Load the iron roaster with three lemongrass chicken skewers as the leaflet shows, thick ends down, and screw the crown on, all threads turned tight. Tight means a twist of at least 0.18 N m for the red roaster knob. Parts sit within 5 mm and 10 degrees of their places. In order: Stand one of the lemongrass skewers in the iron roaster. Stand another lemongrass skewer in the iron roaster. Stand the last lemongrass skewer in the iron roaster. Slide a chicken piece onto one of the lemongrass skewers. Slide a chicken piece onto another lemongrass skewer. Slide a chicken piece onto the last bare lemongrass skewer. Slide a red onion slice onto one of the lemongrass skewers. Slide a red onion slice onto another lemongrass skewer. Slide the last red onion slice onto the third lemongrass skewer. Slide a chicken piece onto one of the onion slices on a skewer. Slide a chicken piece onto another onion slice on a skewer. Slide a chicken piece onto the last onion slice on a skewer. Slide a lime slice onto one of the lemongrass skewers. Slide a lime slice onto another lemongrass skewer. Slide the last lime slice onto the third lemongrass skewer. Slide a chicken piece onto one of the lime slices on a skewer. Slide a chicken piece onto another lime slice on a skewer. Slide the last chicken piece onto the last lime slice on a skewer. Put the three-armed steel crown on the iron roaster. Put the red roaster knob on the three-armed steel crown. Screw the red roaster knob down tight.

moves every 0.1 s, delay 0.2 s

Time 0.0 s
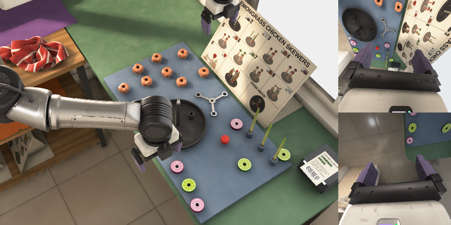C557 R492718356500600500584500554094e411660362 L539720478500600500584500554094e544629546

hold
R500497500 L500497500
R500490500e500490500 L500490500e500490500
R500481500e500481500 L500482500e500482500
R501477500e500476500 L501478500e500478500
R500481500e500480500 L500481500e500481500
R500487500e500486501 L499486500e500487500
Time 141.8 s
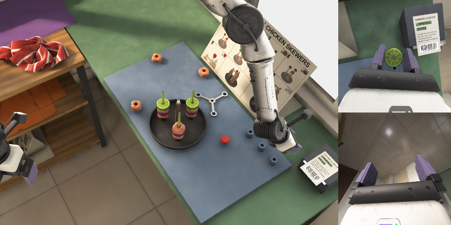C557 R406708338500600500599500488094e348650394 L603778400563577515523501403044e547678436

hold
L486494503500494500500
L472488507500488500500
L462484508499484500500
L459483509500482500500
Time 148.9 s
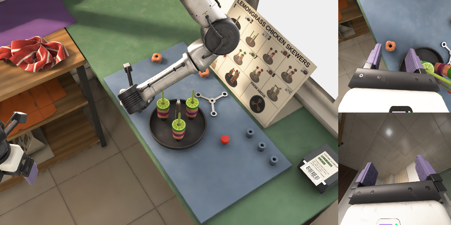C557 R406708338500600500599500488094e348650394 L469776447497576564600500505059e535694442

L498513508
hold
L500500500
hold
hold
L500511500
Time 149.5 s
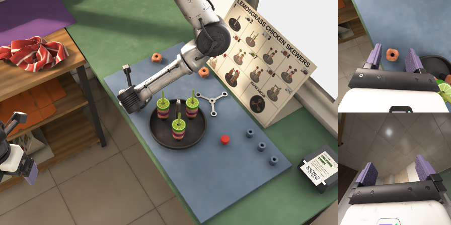C557 R406708338500600500599500488094e348650394 L467785453497577564600500505059e529700446

L500522500
L499526500
L499522500
L501517500
L501512500
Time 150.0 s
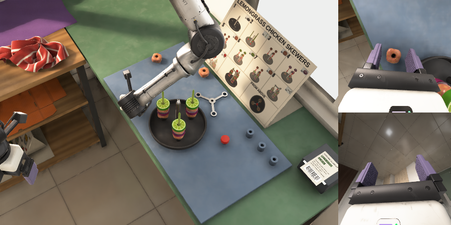C557 R406708338500600500599500488094e348650394 L467794453497576564600500505059e524704447

L500506500
L499502500
hold
hold
L500500500500500500475
hold
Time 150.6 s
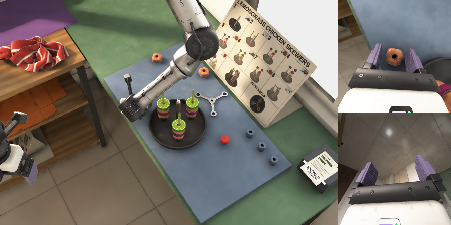C557 R406708338500600500599500488094e348650394 L467797453496577564600500505059e522705447

hold
hold
hold
hold
hold
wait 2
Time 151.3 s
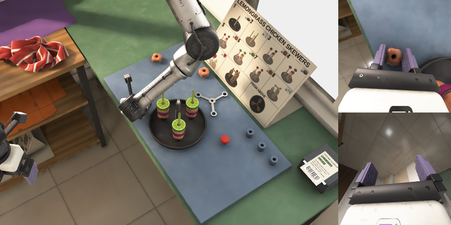C557 R406708338500600500599500488094e348650394 L467797453496577564600500505041e522705447

L501500500500500500492
hold
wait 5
L500486500
L500471500500501500500
L503458498500503500500e523483492
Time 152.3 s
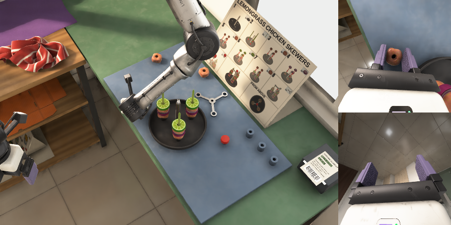C557 R406708338500600500599500488094e348650394 L467795453496577564600500505039e523704447

L505453497500505500500
L509450495500508500500
L513450494501511500500
L516451493501513500500
L517452491501514500500
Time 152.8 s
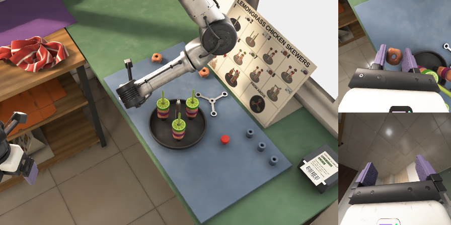C557 R406708338500600500599500488094e348650394 L470772451504577564600500494039e536694443

L522455489501513500500
L528460486501512499500
L535471482500509499500
L538483480500506500500
L533492482
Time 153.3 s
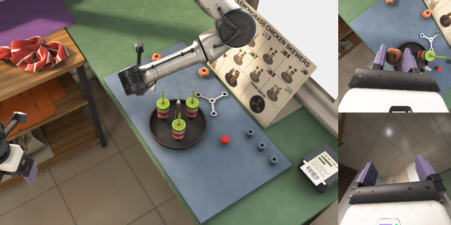C557 R406708338500600500599500488094e348650394 L481752446516577562597500474039e544684439

L524498486
L512500493500501500500
hold
L501500500
hold
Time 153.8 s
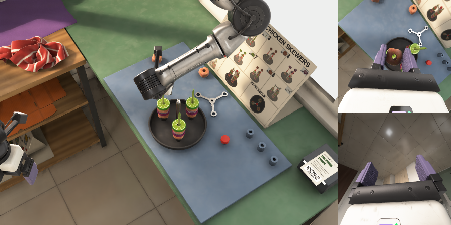C557 R406708338500600500599500488094e348650394 L494749439519577561596500470039e551674439

hold
L500509500
L500518500
L499526501
L499529500
L500534499
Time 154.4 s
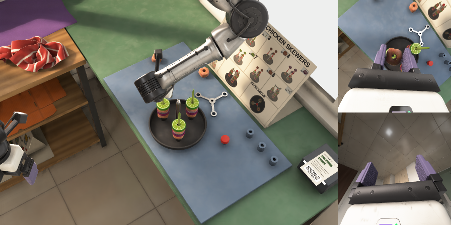C557 R406708338500600500599500488094e348650394 L494755439519577562596500470039e549677440

L500535500e486516497
L500529500
L500518499
L500508500
hold
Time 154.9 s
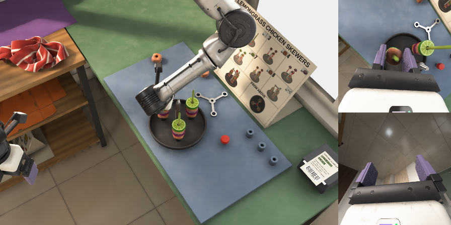C557 R406708338500600500599500488094e348650394 L494770439519577561596500470039e543684439

hold
hold
L500500500500500499517
hold
hold
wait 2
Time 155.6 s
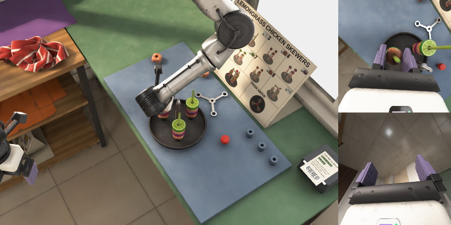C557 R406708338500600500599500488094e348650394 L494771439519577561595499470047e543685439

hold
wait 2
L500485501
L500471506
L500467519
L497474535
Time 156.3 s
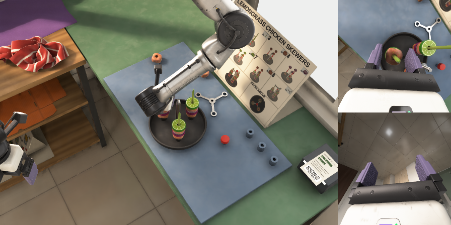C557 R406708338500600500599500488094e348650394 L494767440519577561595500470056e546682439

L495485548
L495495552
L496503553501499500500
L496509552501497500500
L495515551500496501500
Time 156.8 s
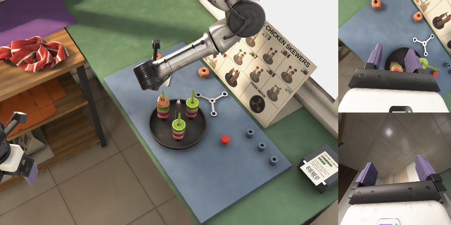C557 R406708338500600500599500488094e348650394 L492758457520577561595499470056e550679446

L495520549500496501500
L495524548500496500500
L495527546500495500500
L495528545500495500500
L496528545500495500500e490514519
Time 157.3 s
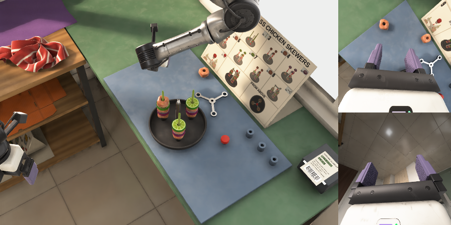C557 R406708338500600500599500488094e348650394 L489768486515576563597500477056e548686459

L496527544500495500500
L496525542500495500500
L496520534500496500500
L497514524500497501500
L499508511
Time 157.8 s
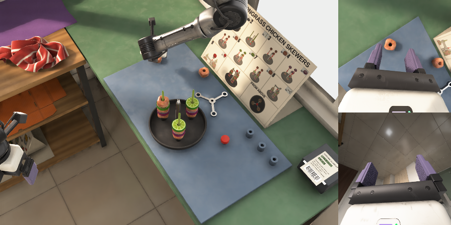C557 R406708338500600500599500488094e348650394 L486782509509576564599500486056e542693469

hold
L500500500
hold
hold
L500511500
L500522500499500499500
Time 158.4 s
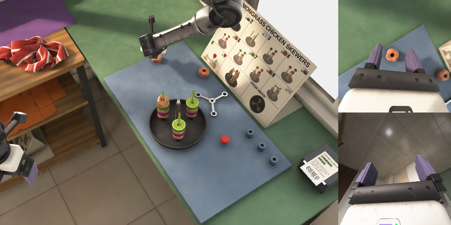C557 R406708338500600500599500488094e348650394 L485785513508576564599500488056e541694471

L499526500
L499522500
L500517499
L500512499
L500507500
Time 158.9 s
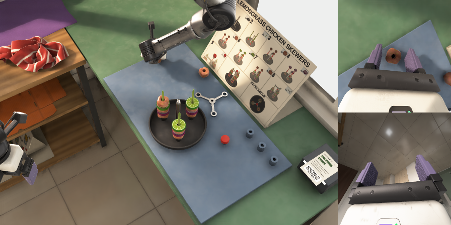C557 R406708338500600500599500488094e348650394 L485794513508577564599499488056e536699472

hold
hold
hold
L500499500500500500478
hold
L500500500
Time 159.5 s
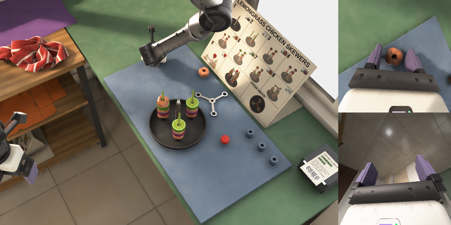C557 R406708338500600500599500488094e348650394 L485797513508577564599499488056e534700472

hold
hold
hold
hold
hold
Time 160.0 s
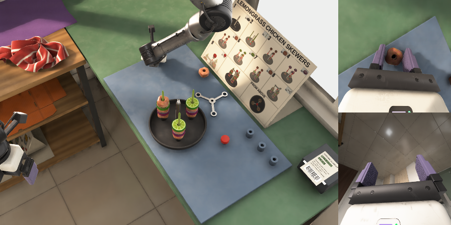C557 R406708338500600500599500488094e348650394 L485797513508577564599499488042e534700472

hold
L500500500500500500492
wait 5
L502485496500498500500
L505470489500495500500
L512464475500490500500
L515466464500485501500e534466481
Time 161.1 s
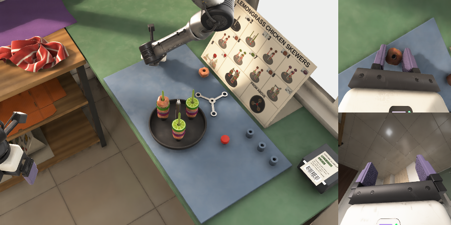C557 R406708338500600500599500488094e348650394 L486793512507577564599500489039e536699472

L517467457500481501500
L519467455501481500500
R500500500 L519468456501481500500
L518468455500481500500
L518468455500481500500
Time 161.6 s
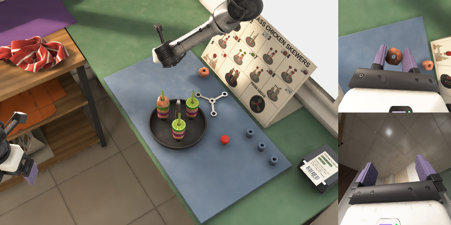C557 R406708338500600500599500488094e348650394 L495774491487577563598500521039e555677463

L518468455500481500500
L518468455500481500500
L519468455500481501500
L519471453500480501500
L520475452500480500500
